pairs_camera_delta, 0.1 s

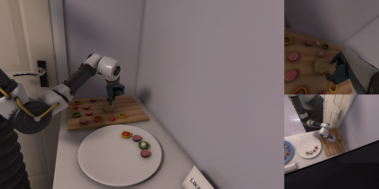R -153 29 796, -11 92 39, 12 -37 92, 20, tips 15 22 124, 15 72 126, 6 43 74, -10 40 66, -21 39 60. Base. Camera 432, 11 -91 -39

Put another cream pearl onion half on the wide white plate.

position x=-34 y=-23 z=+43 rotation rx=+1.0 ry=-8.7 rz=-3.6 grip=-1 thumb thumb_x=+0 thumb_y=+1 thumb_z=+0 index index_x=+0 index_y=+0 index_z=+0 middle middle_x=-1 middle_y=+0 middle_z=+0 ring ring_x=+0 ring_y=+0 ring_z=+0 little little_x=+0 little_y=+0 little_z=+0 | base forward=+0 left=+0 turn_left=+0.0
